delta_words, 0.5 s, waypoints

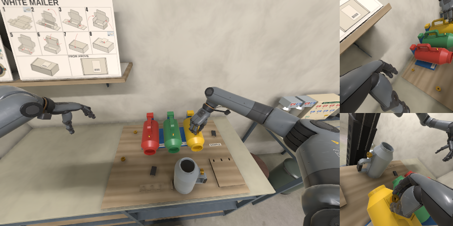R 164 527 443, 2 100 1, -87 3 -49, 19, tips 17 31 123, 25 67 125, 6 66 124, -13 41 67. L -405 386 371, -1 100 0, -35 0 -94, 87, tips 17 5 123, 28 -98 125, 6 -99 125, -17 -99 121. Base. Head -5 41. Camera 724, 0 66 75, 100 0 0

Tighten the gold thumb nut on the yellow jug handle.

R left 1 near 1 tipaway 1 cw 54 tipleft 1 close 18t507542477i498474489m500475487r500500495 L right 0 open 1t500501501i500500500m500500500r500500500 B500500500 E500500
